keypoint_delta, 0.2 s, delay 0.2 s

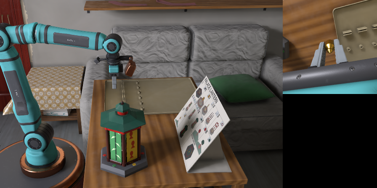R -135 726 1499, 0 100 1, -9 -1 100, 21. Base. Camera 931, 0 46 89, 100 0 0

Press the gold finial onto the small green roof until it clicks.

R519461399498499518502500477
